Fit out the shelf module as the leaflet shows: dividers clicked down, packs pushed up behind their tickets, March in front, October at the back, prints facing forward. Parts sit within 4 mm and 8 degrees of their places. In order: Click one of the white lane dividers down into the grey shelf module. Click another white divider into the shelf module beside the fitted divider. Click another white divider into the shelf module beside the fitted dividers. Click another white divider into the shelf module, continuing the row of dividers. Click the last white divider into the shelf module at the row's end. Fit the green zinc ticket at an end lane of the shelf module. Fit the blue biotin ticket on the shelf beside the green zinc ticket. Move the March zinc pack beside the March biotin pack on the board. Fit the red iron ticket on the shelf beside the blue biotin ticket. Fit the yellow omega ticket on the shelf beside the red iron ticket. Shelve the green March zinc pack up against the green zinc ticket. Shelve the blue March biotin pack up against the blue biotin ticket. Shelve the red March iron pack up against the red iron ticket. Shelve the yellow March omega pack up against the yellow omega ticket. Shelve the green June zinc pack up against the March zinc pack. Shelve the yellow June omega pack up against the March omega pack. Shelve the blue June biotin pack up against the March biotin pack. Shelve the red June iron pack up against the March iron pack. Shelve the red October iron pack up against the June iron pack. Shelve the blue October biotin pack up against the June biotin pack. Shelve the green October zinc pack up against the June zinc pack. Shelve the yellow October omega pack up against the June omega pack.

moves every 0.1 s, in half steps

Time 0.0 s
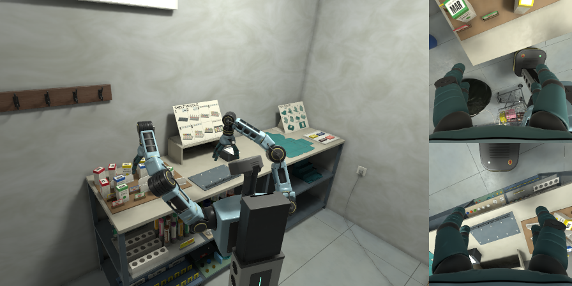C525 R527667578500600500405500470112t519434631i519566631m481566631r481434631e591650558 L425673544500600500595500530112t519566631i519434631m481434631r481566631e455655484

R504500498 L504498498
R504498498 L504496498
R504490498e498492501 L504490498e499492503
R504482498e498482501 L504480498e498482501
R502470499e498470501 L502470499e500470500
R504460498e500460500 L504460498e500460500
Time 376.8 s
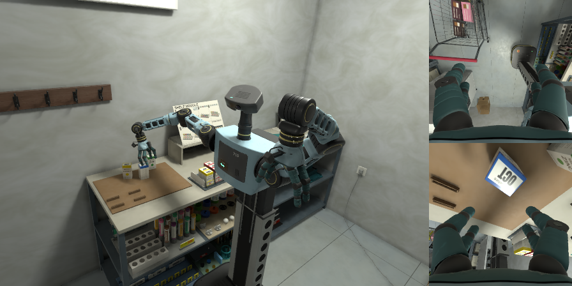C525 R407705626529595487544500590083t519451631i519549631m481549631r481451631e466632634 L551599401500600500439500579112t519566631i519434631m481434631r481566631e598581449

R449506532501614502500
R459518527501594502500
R470528520502570504500
R483524512502540504500
hold
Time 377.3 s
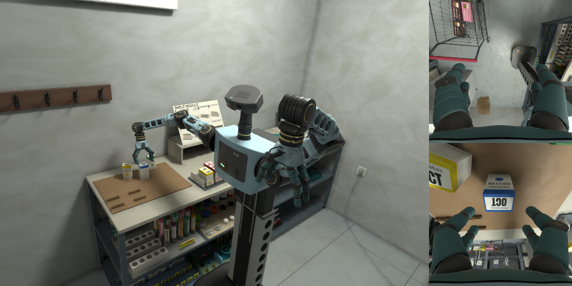C525 R399709631517595474584500554083t519451631i519549631m481549631r481451631e462635631 L551599401500600500439500579112t519566631i519434631m481434631r481566631e598581449

hold
hold
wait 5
R504498498
hold
R504498498
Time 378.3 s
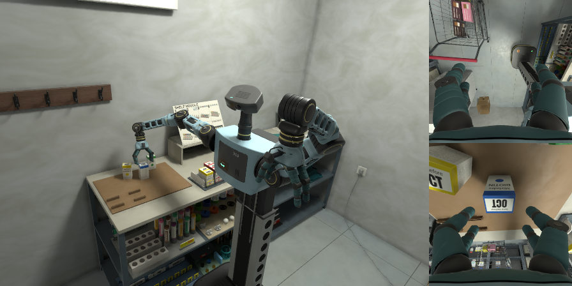C525 R399709631516595474585500553083t519451631i519549631m481549631r481451631e462634631 L551599401500600500439500579112t519566631i519434631m481434631r481566631e598581449

hold
hold
R502514499t500511500i500489500m500489500r500511500
R501528497m500488500
R500538496t500511500i500489500m500489500r500511500
R499536498t500511500i500489500m500489500r500511500
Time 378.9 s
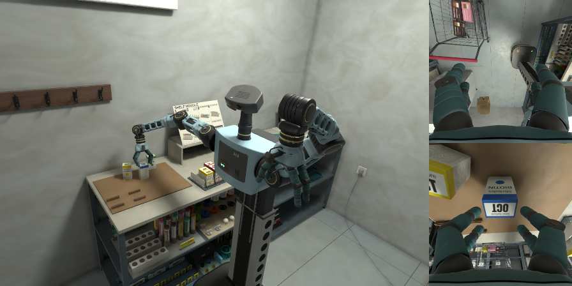C525 R399714630516595474585500553061t519462631i519539631m481538631r481462631e461636631 L551599401500600500439500579112t519566631i519434631m481434631r481566631e598581449

R502526499500500500500t500512500i500488500m500488500r500512500
Rt500512500i500488500m500488500r500512500
Rt500502499i500496499m500497499r500503499
Rt500507498i500486497m500492497r500509497
Rt500513496i500477494m500485495r500516495
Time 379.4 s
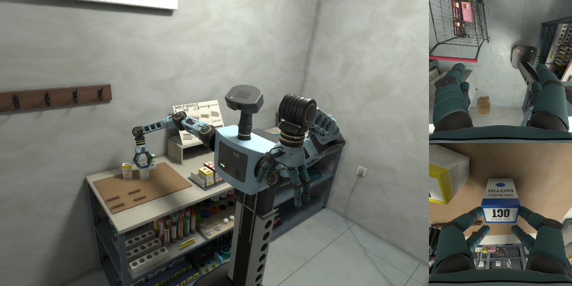C525 R399716630516595474585500553051t519467631i519534631m481526630r481474630e460637630 L551599401500600500439500579112t519566631i519434631m481434631r481566631e598581449

Rt500517496i500475494m500482494r500518494
Rt500519496i500473493m500483495r500516495
Rm500490497r500509497
Rm500496499r500504499
R503496501
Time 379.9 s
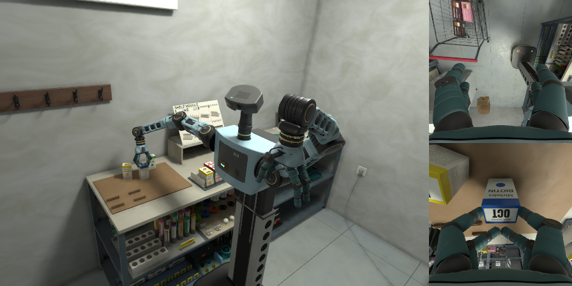C525 R399716630516595474585500553049t519468631i519533631m481508625r481492625e460637630 L551599401500600500439500579112t519566631i519434631m481434631r481566631e598581449

R503482501
R503458501
R502422499
R504388498e527480521
R504360494498490501500e525484517
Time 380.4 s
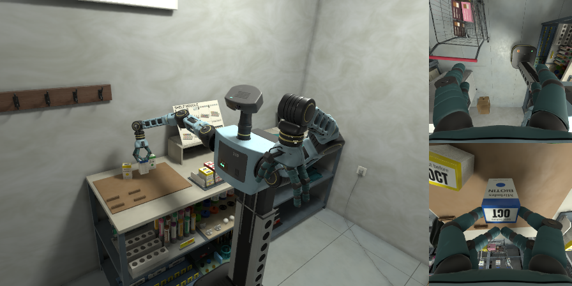C525 R399704630516595474585500553049t519468631i519534631m481508625r481492625e463634632 L551599401500600500439500579112t519566631i519434631m481434631r481566631e598581449

R508350488498474501500
R512374473499444498500
R516412458499414498500
R517452446499392498500
R519478439499382498500
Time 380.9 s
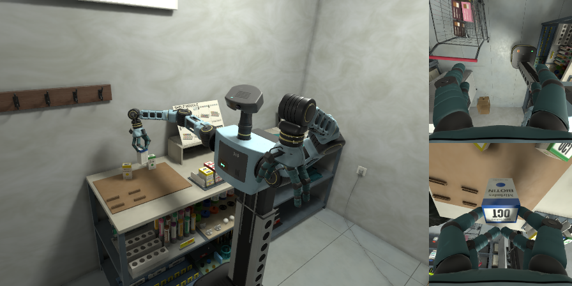C525 R401683623526595485550500587049t519468631i519534631m481508625r481492625e464632632 L551599401500600500439500579112t519566631i519434631m481434631r481566631e598581449

R521492438500378500500
R521496440500378500500
R523496439500380500500
R523496439499380498500
R523498439499380498500
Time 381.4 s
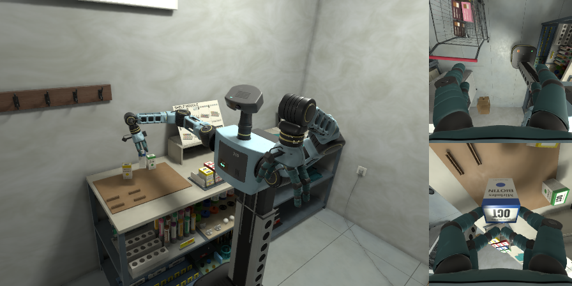C525 R405683612528595510466500594049t519468631i519534631m481508625r481492625e462632631 L551599401500600500439500579112t519566631i519434631m481434631r481566631e598581449

R523498439499380498500
R524498441499382498500
R524498441500382500500e504502505
R525498443500382500500e510502507
R525498443498380501500
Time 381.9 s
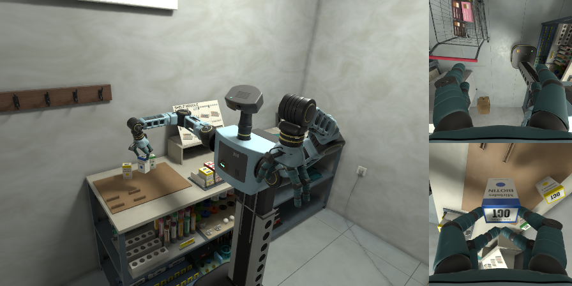C525 R409683600511595529407499537049t519468631i519534631m481508625r481492625e463632632 L551599401500600500439500579112t519566631i519434631m481434631r481566631e598581449

R525498443499380498500
R525498443499380498500
R526500445499382498500
R525500447499388498500
R521500458499406498500
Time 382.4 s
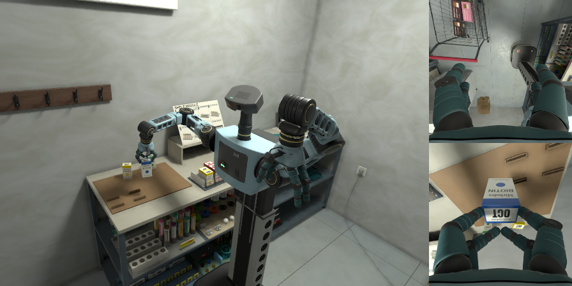C525 R413683588486595528410500456049t519468631i519534631m481508625r481492625e466630634 L551599401500600500439500579112t519566631i519434631m481434631r481566631e597581449

R517498468500430500500e515500509
R510498483500458500500
hold
hold
R502500499497498499500
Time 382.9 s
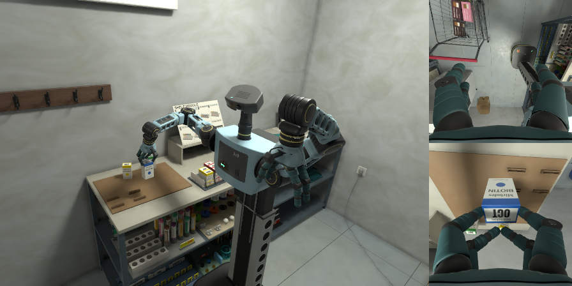C525 R414683585480595524424500435049t519468631i519534631m481508625r481492625e468630635 L551599401500600500439500579112t519566631i519434631m481434631r481566631e598581449

hold
R503498501
hold
B498500500
B493500500
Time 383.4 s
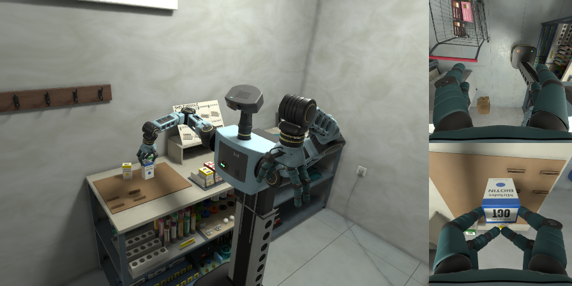C525 R414683585480595523424500435049t519468631i519534631m481508625r481492625e469630635 L551599401500600500439500579112t519566631i519434631m481434631r481566631e598581449

B485500500
B476500500
B467500500
B460500500
B453500499
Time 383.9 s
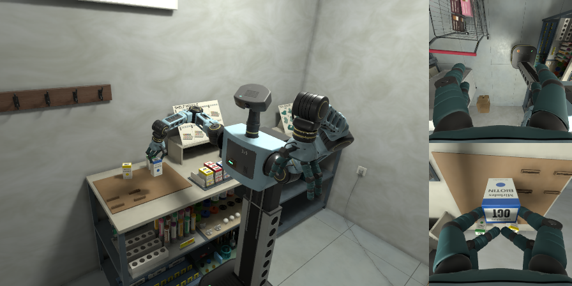C525 R425683593480595523424500435049t519468631i519534631m481508625r481492625e480630644 L562599409500600500439500579112t519566631i519434631m481434631r481566631e609581458

B447500499
B441500500
B437500500
B433500500
B430500499
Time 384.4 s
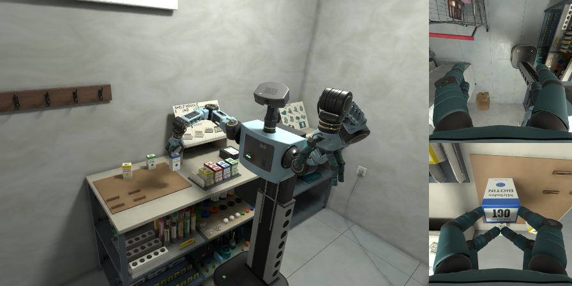C525 R452683615480595523424500435049t519468631i519534631m481508625r481492625e505630663 L589599430500600500439500579112t519566631i519434631m481434631r481566631e633581477

B428500499
B427500500
B427500500
B428500500
B430500499
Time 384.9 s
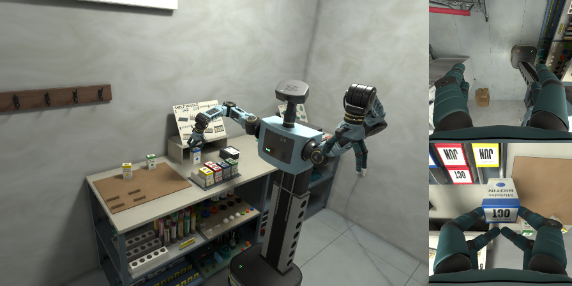C525 R483683638480595523424500435049t519468631i519534631m481508625r481492625e535630686 L620599453500600500439500579112t519566631i519434631m481434631r481566631e663581500

B434500499
B438500499
B442500500
B448500500
B455500500
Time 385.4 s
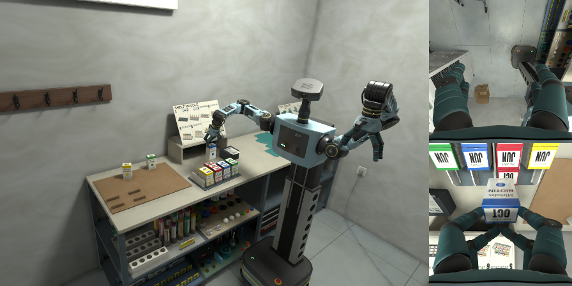C525 R507683657480595523424499435049t519468631i519534631m481508625r481492625e560630705 L644599472500600500439500580112t519566631i519434631m481434631r481566631e688581519

B462500500
R497500497502500499500 B469500500
B477500500
B486500500
hold
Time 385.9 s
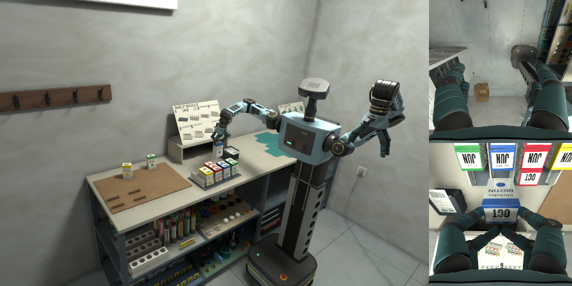C525 R518683665480595523424500435049t519468631i519534631m481508625r481492625e571630714 L654599480500600500439500580112t519566631i519434631m481434631r481566631e700581528

hold
hold
R497510497 B500500500
R497516499
R497522499501500502500
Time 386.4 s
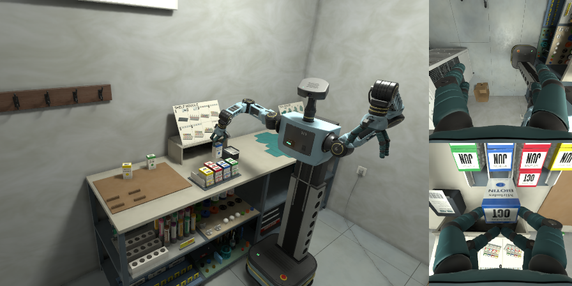C525 R516685664480595524424500435049t519468631i519534631m481508625r481492625e571630714 L653599479500600500439500580112t519566631i519434631m481434631r481566631e700581528

R497524497
R496518495
hold
hold
hold
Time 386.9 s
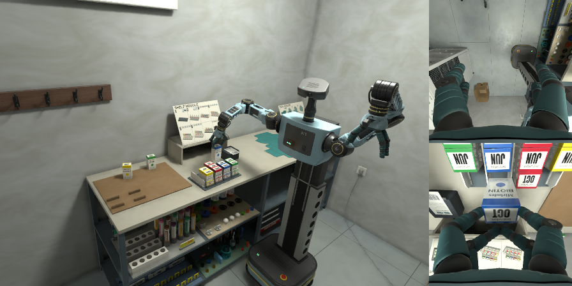C525 R515688663480595524424500435049t519468631i519534631m481508625r481492625e570631713 L653599479500600500439500580112t519566631i519434631m481434631r481566631e700581528

hold
hold
hold
hold
hold
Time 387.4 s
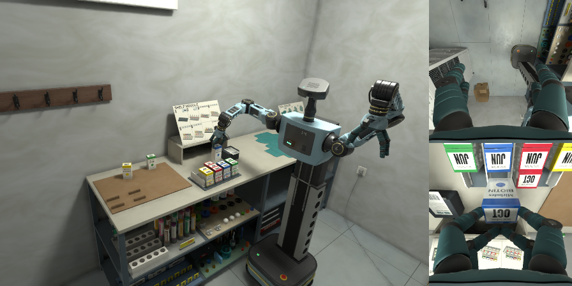C525 R515688664480595524424500435049t519468631i519534631m481508625r481492625e570631713 L653599479500600500439500580112t519566631i519434631m481434631r481566631e700581528

hold
hold
hold
hold
hold
R504518505
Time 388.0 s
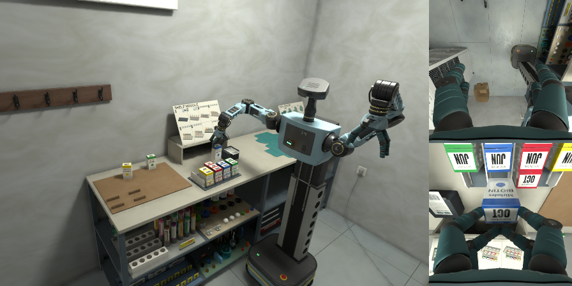C525 R515688664480595524424500435049t519468631i519534631m481508625r481492625e570631713 L653599479500600500439500580112t519566631i519434631m481434631r481566631e700581528

R510540507
R510572507
R506592504
R504598500
R505590498
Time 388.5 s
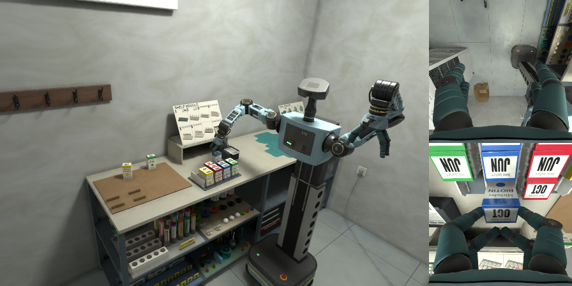C525 R516703664480595524424500435049t519468631i519534631m481508625r481492625e569631713 L653599479500600500439500580112t519566631i519434631m481434631r481566631e700581528

R508572494
R508554494
R510538493
R509530496
R507522497
